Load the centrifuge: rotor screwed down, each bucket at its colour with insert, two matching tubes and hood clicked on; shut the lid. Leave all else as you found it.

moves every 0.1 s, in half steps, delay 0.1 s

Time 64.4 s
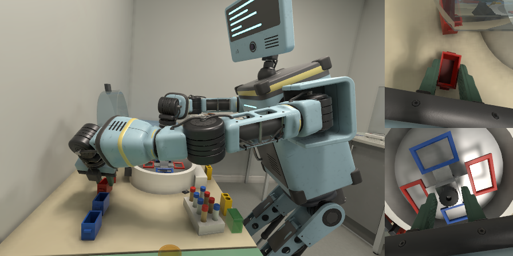C509 R479568448500600500600500507041e502515521 L434581410499582558600501501030e510525364

R498472502 L500496500
R497470512500498500500 L502484500500500500500
R493478530500498500496 L506470496
R485494561500496500500 L525462483500498500500e521482439
R478506589500496500500e510496576 L549458468502496500500e540482406
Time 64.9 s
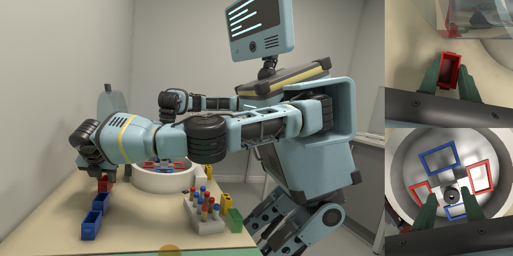C509 R477563455499600500600501508037e502512528 L437576409499582557600500502030e512522358

R475514603500496500500 L570456455502496500500e559482391
R473514607500494500500 L582452448502496500500
R473518611500494500500 L588450444500494498500
R471516617500494500500 L591448440500494498500
R472514621502494500500 L588446448500494500500
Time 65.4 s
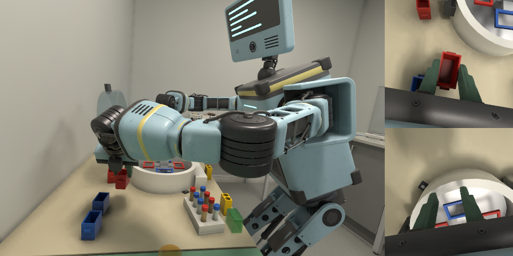C509 R469567484499600500599501513037e508513551 L458563395495582557600501507030e531517331

R471516619502494500500 L580452460502494500500
R471516613500494500500 L558464495502494498500e546480464
R473516605500494500500 L532476535500494498500e512484489
R480512581 L506488576500494500500e473494517
R486508553500498500500 L491496605500494500500e450502536
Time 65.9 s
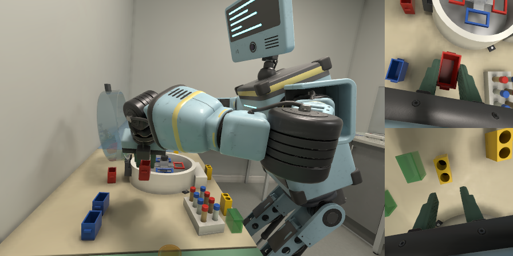C509 R462570511500600500598500518037e516514565 L471555395493582557599500513030e541513322

R493502526 L483498617500494500500e436504551
L482500621500494500500e433504559
R500500500 L480504621500494500500e433506567
L480508621500494500500e435504573
L479514613e441506575
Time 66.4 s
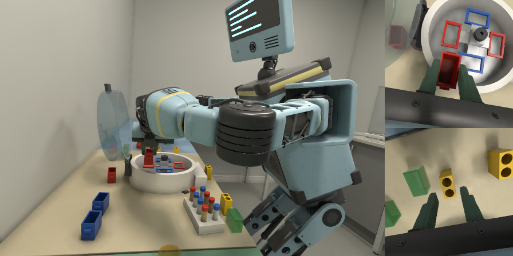C509 R461571516499600500598501519037e519514568 L466556431490582557598499518030e521514340

L483526603500498502500e451512572
L485530573e468512554
L492530538e483514533
L497520512
hold
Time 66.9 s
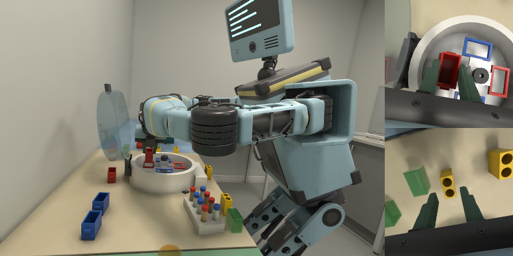C509 R461571516499600500598501519037e518514568 L463563447489582557598500519030e513517353

hold
hold
L500508502502500500500
L500518504502502500500
L500524504502502500500
L500522502
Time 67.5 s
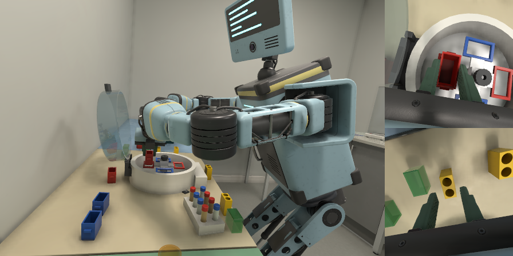C509 R461571516499600500598501519037e519514568 L463565448489581558598500518030e514518353

L500524500
L500528498
L500526498
L500518500
hold
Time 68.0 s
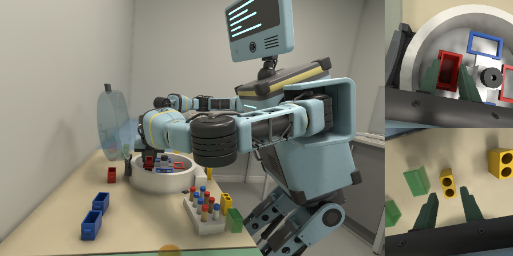C509 R461571516499600500598501519037e518514568 L463572448489581558598500518030e514522353

hold
L500504500
hold
R500502500
R498512500
R496524500
R496534500
R498536502500502500500
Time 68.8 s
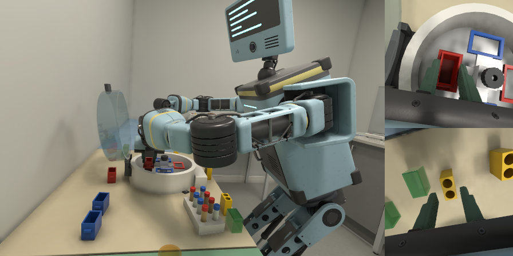C509 R461573516499600500598501519037e518515568 L463572448489581558598500518030e514523353

R500526502
R500514500500500500477 L500504500500500500512
hold
hold
hold
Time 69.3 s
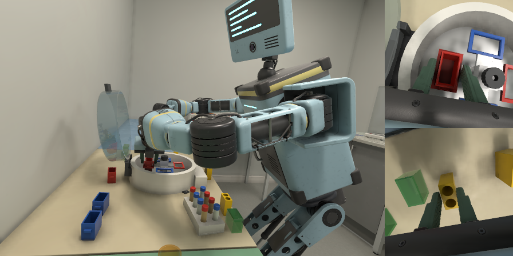C509 R461579516500600500598500518023e518518567 L463572448489581558598500518042e514523354

L500496500
R500498500 L500482500
R500494500 L500462500
R500480500 L502442498e496466494
R500460500 L504432492498500500503
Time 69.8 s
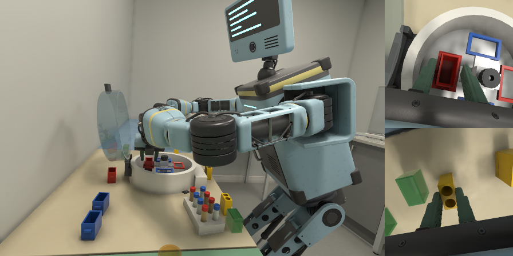C509 R461579516500600500598500518022e518517567 L463568448489581558598500518042e514521353

R500428494 L512450465492502498500
R501404482 L525480435488502497500
R502404450e477452475 L533496400482502497500
R502424416 L542502378478504495500
R503456390 L546502370476504495500e555470427
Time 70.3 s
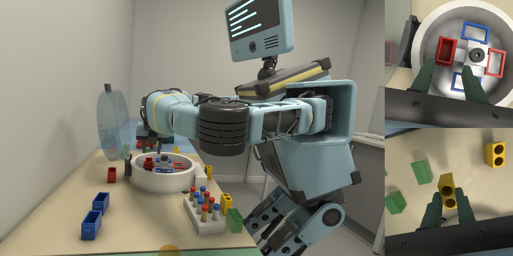C509 R461560511499600500598501518022e516509566 L468559435491586550598500517045e518513344

R502484376 L544504370474504495500
R504500370 L538504378474504495500
R502502368 L525506391476504495500
R502502368500498500500 L488514414478504495500
R502504370 L445524438478504495500
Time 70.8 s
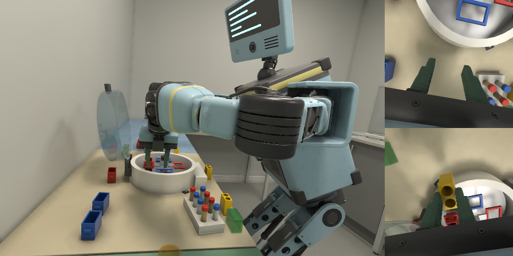C509 R462554475500600500598500518022e503506536 L478560399496596528599500514045e533508328

R502504376 L408532454478504497500e448496548
R503502388 L386534459476504497500e433496569
R502500418 L384534461476504497500e428500583
R502502448 L394532465476502499500
R499500476 L419522474482502501500
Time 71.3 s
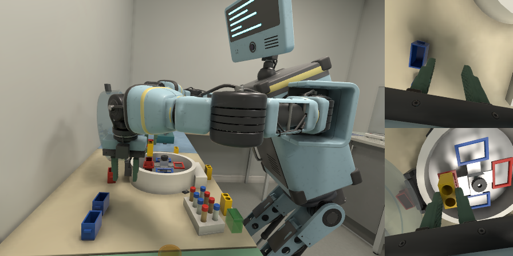C509 R463555446500600501598500519022e501506512 L452569387500600508599499510045e517508346

L449514484488502501500
L476506491
L492502498
hold
hold
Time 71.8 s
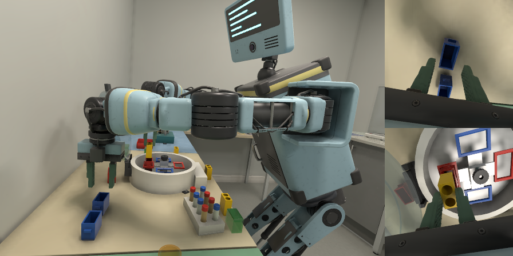C509 R463555445500600500598500519022e501506511 L442571384500600501600500509045e513509352

hold
hold
R502508500500500502500
R502516500498500502500
R502522500
R500524500
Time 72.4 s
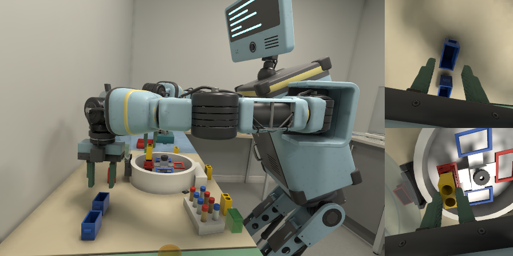C509 R463557445499600499598501519022e501507512 L442571384500600501600500509045e513509352

R500530500
R498538500
R498550500
R498560500
R498564500
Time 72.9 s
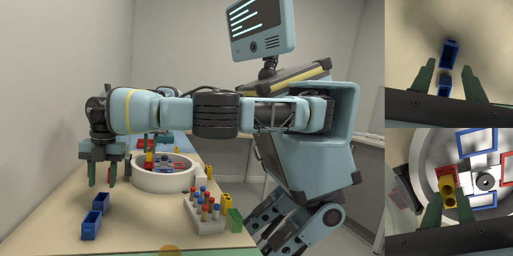C509 R463563444499600499598501519022e501510512 L443571384500600501600500509045e513509352

R498560500
R498548500
R498540500
hold
R498538502
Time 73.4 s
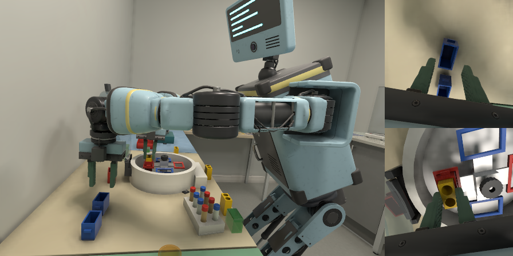C509 R463569444498600499598502519023e502513512 L443571384500600501600500509045e513509352

R498522502
R498506502
R498504502
R500504500
hold
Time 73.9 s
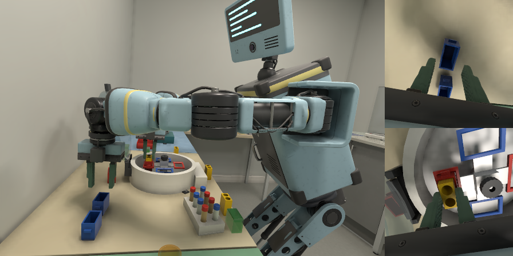C509 R463568444499600499598501519023e502513512 L442571384500600501600500509045e513509352

hold
L498518500
L498538500500502500500
L500552502
L500554502
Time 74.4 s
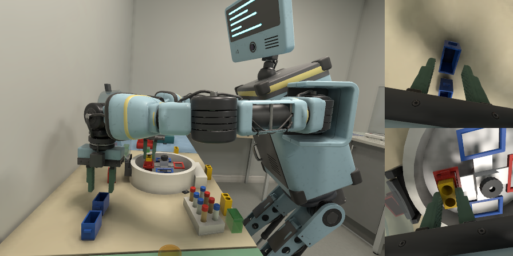C509 R463568444499600499598501519023e502513512 L442577384500600501600500508045e512512353

L500540500
R498504502500500500512 L500520500500500500481
hold
L500502500
hold
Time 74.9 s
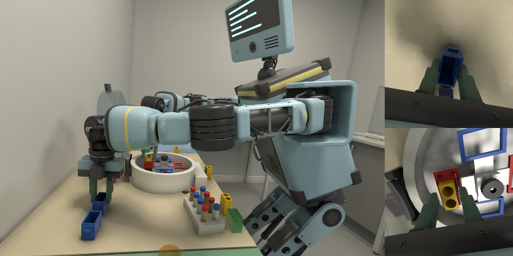C509 R463569445499600499598501519035e502513512 L442583384500600501600500508030e512515354

R502496498
R502484498 L500500500500500500495
R502468500500498500500 L500496500
R512454503500490500500 L500484500
R528450507500480500525 L504470502500504500500
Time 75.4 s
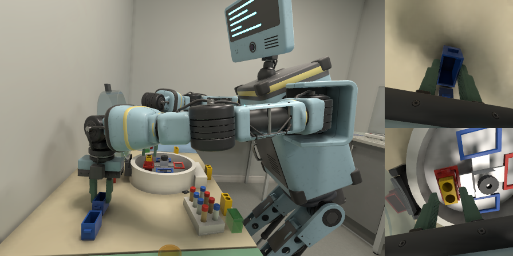C509 R463564445499600499598501520035e501511512 L442583384500600501600500508030e512515354

R555472513502462500500 L524462507500514500500e513474473
R581500520502446500500 L549460514500526500500e522470457
R601518527502432500500 L573452521500540500500
R613526529502422498500 L589444526500550498500
R619528529502418498500 L597438530500554498500
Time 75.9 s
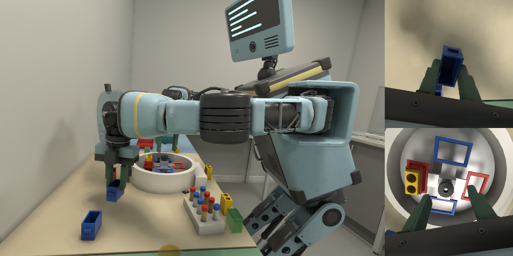C509 R486562450498600500573501568060e502511526 L457570388499600500598501480030e519507342

R620528531502416498500e506512542 L598438534502556498500
R620528531500416498500e506510534 L592442546502562498500e525470473
R617526529500418498500 L583448564500568498500
R605524527502428498500 L558462591500572500500
R589522522502440498500 L531480611500572500500
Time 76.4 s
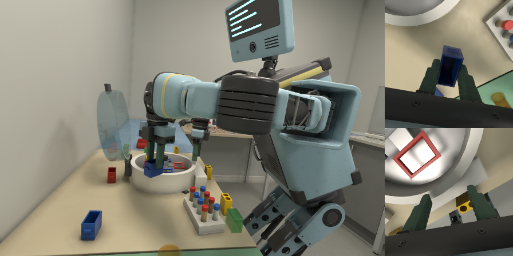C509 R515568458498600500513501599060e503513534 L478556400499600501575501433030e524502336

R561514515500456498500 L512494620500570498500e444494579
R537508510500474498500 L503506618500564498500e444498589
R518504505500488498500 L501522604500554500500e456508580
L500538580500542502500e469520564
L498540546502526502500e484520537
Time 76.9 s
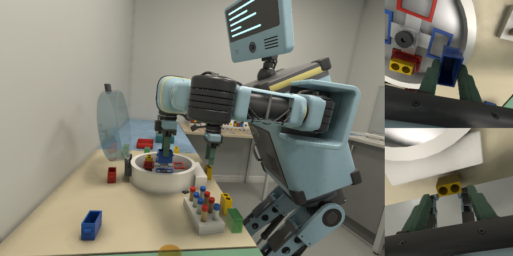C509 R527571461499600500484500599060e503515535 L481559432500600500522500402030e509502359

L499536518502510500500
L500520504
L500508500500500500500
hold
hold
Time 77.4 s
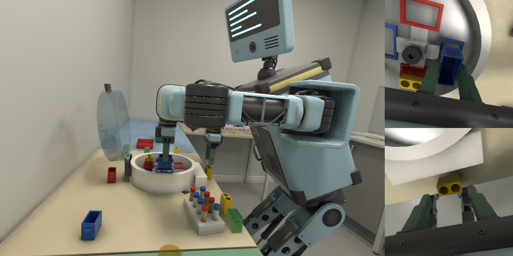C509 R527571461500600500484500599060e503516535 L481564434500600501517501402030e508505361

L502508500
L504518500
L504524500
L500524500
L500526500
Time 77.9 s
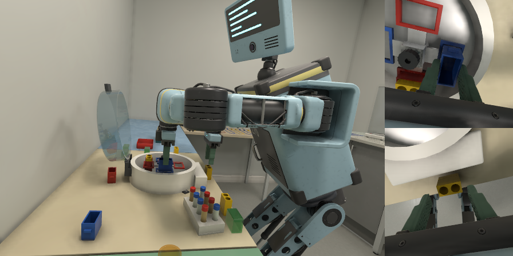C509 R527571461500600500484500599060e503516535 L482569434500600501518501402030e508508361

L500528500
L500524498
L500516500500500502500
L500508500
L500504500
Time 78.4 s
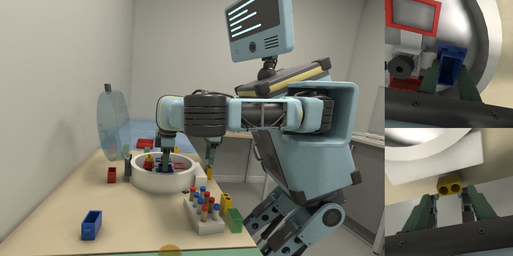C509 R527571461500600500484500599060e503516535 L482574434499600501517501402030e509510361

hold
hold
R500512500
R502524500
R502534502502498500500
R500536502
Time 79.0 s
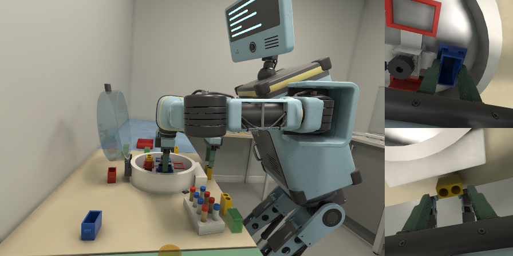C509 R527575461500600500484500599060e504518535 L482574434500600501517501402030e509510361

R500526500500500500500
R500512500500500500476 L500504500500500500512
hold
hold
R500500500
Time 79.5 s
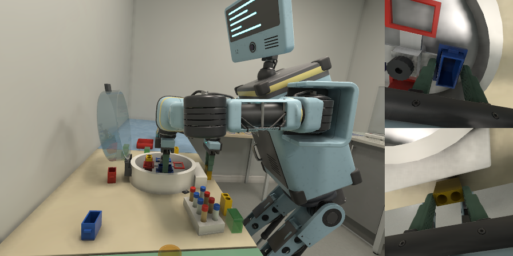C509 R527579461500600501484499599044e504520535 L482574434500600501517501402042e509511361

L500496500
L500484500
R500496500 L500468500
R500482500 L500448500
R500466500 L498436496500498500503e500462498
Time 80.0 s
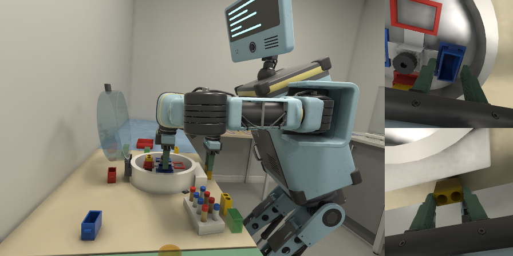C509 R527577461500600501484499599044e504520535 L482568434500600501517501402042e509508361

R498438498500502500500 L491450482500488500500
R494414494500508500500e492446494 L484476463500478500500
R479408485500520500500e492440490 L471500435500464498500
R461418476500538500500e493448484 L460510414500450500500
R436448461500560500500e495468472 L453516400500440500500
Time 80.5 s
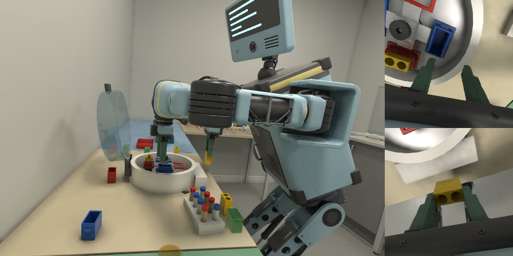C509 R524559459499600500494500600044e503509533 L477561424500600501538501407045e511504355

R418476448500580500500e494484460 L451518394500436500500
R403492440500592500500e494492454 L449518390498436500500
R399502439500596502500e496496446 L451518390498436498500
R397504439500596502500 L451514392500434500500
R401504441498594502500 L451516392500434500500
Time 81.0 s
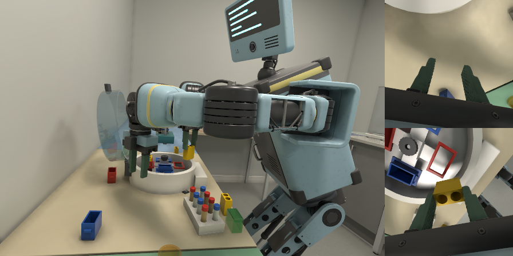C509 R497554443501600501573499568044e501504519 L462566392500600501587500450045e520506341

R416506448498582502500 L451518390500436500500
R432504457500566502500 L451516394500438500500
R453504472500546502500 L456514404498442502500e502502496
R471504483500528502500 L462512418498450502500e496500502
R486502493500512502500 L473506443498466500500
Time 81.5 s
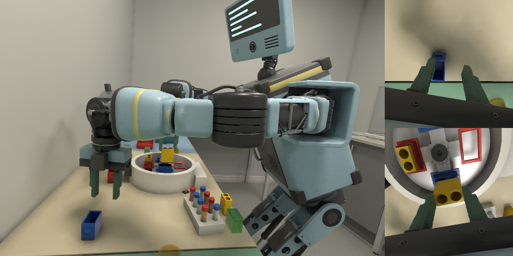C509 R481555433501600500598499520044e502505507 L449571365500600501600500504045e522508339

L482502467500480500500
L493504486
R500500500500500500500 L498502496500498502500
R500500500
hold
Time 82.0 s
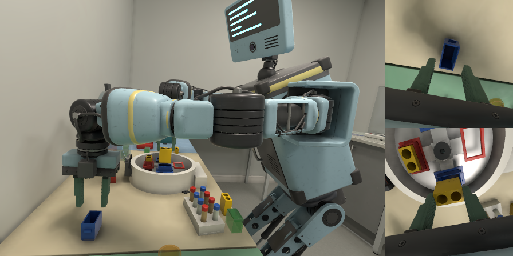C509 R481555432500600500598500519044e502504506 L447571360499600501599500513045e521509339

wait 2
R502510502
R502520502498498498500
R500524502
R500524502
R500530500
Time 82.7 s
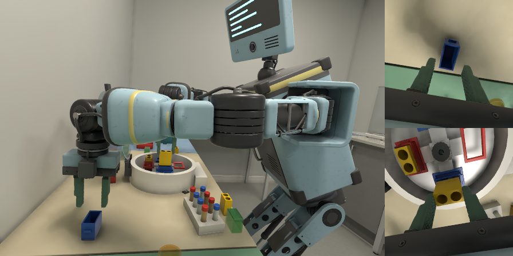C509 R481559433501600500598499520044e502507507 L447571361500600501599500513045e521509339

R500538500
R500552500
R500562500502500500500
R500566500
R500564500
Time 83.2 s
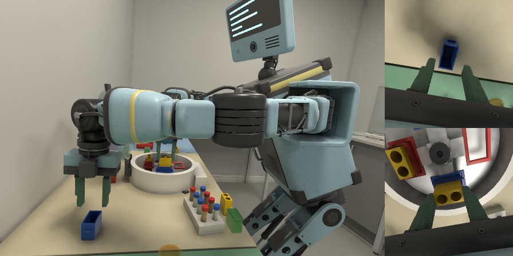C509 R481565433500600500598500519044e502511507 L447571361499600501599501513045e521509339

R500554500
R500542500
R500542502
R500538502
R500522502
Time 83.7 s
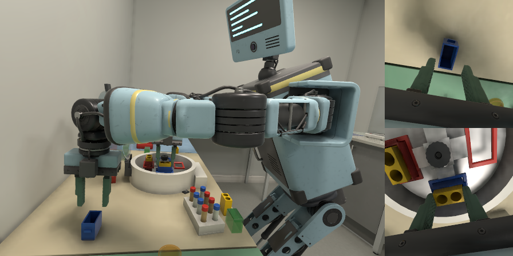C509 R481569432499600500598501519044e502512507 L448571361499600501599501513045e521509339

R500506502
R500504502500500498500
R500504502
hold
hold
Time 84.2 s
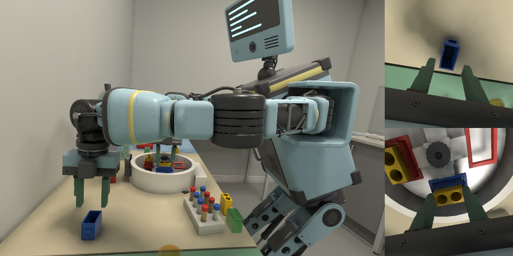C509 R481569432500600499598500519044e502512507 L447571360499600501599500513045e521509339

L500518502
L498536502
L498550502
L498552500
L500540500
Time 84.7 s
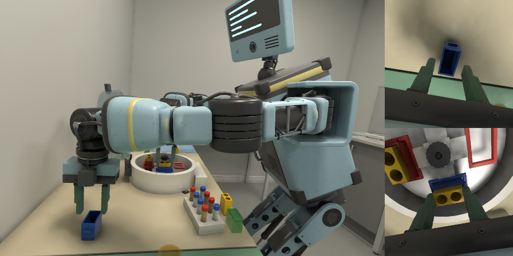C509 R481569432500600499598500519044e502512507 L447577361499600501599500513045e521512340

R500504502502500498512 L500520500500502500481
L500508500
hold
R500500498500500500500
R500496498
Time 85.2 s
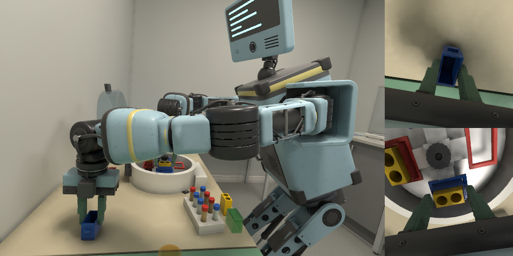C509 R481569433501600500598499519056e502512507 L447583361500600501599500512030e521514341

R500482500 L500500500500500500495
R500466504 L500496500
R501452520 L502484502
R502448544500500500481 L504472506500502500500
R504472580 L519464521500510500500
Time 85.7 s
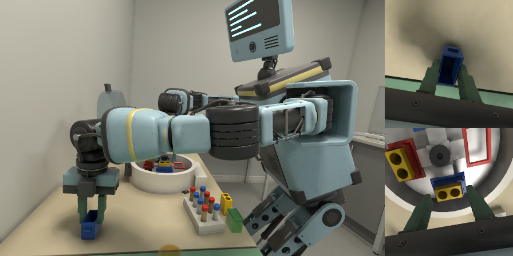C509 R481561435500600500598500519055e501508512 L447581361500600501599500512030e521513340

R503502610 L538462540500520500500e517474475
R506518626 L557454557500530500500
R508520630e522506625 L569448571500536498500
R508520632e532504623 L576446577500540498500
R506520632502502500500e542506618 L578444578500540498500
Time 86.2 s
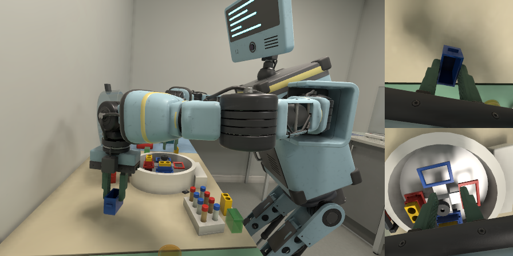C509 R482562463500600499598500519037e503509537 L459570373499600500600501491030e526507334

R506522632e549506612 L578446580502540498500
R506520630 L572446585502542500500
R506520632 L556458595500544500500
R506518630500500500500 L537468610500546498500
R506520626 L514484620500548498500e441488571
